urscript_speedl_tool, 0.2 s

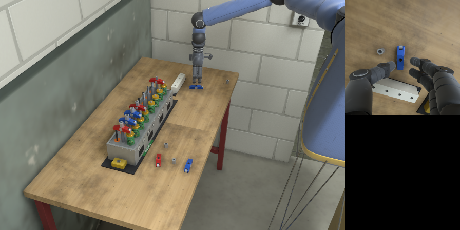R 148 1092 1840, 0 100 -1, -3 -1 -100, 33, tips 0 -28 176, 15 27 178, -15 27 178. Base. Camera 1162, 0 60 80, 100 0 0

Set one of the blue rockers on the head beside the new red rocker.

speedl(in_tool([0.003, -0.014, 0.059, 0.04, 0.00, -0.04]), a=5)
rq_move(200)
set_thumb([0.000, 0.000, 0.000])
set_index([0.000, 0.000, 0.000])
set_middle([0.000, 0.000, 0.000])
set_base([0.000, 0.000, 0.00])
